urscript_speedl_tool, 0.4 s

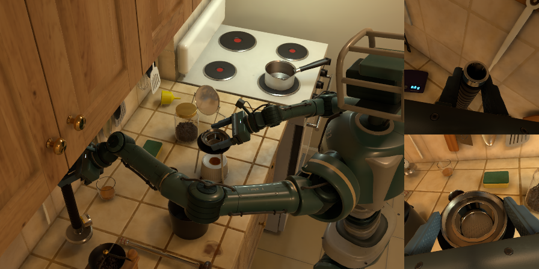R 45 1146 1252, -89 46 2, 2 -1 100, 92. L -392 1022 945, -84 53 -8, -10 -1 100, 29. Base. Camera 1329, 0 67 74, 100 0 0

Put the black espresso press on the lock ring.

speedl(in_tool([0.000, 0.000, 0.000, 0.00, 0.00, 0.00]), a=5) # right
rq_move(71) # right
speedl(in_tool([-0.036, 0.100, -0.211, -0.44, 0.00, 0.27]), a=5) # left
rq_move(229) # left
set_base([0.000, 0.000, 0.000])
